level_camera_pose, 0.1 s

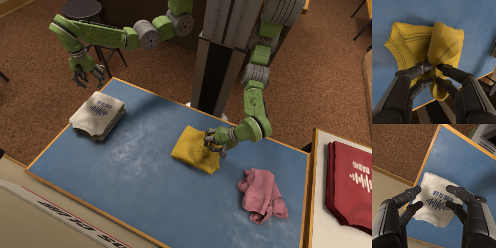R -388 644 608, 0 100 0, 100 0 7, 49, tips 19 -32 147, 18 32 147, -18 33 147, -18 -32 147. L 145 712 351, -43 88 20, -81 -47 36, 2, tips 18 11 145, 18 -7 143, -18 -8 144, -18 10 145. Base. Camera 1615, 5 85 53, 100 -6 0
R403661402500600500600500507049t500500500i500500500m500500500r500500500 L536678338457588520419453536002t500500500i500500500m500500500r500500500 B500500500

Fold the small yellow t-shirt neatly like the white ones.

Rt500499500 L539682337456588520420452536000t500478488i500528483m500529482r500467479
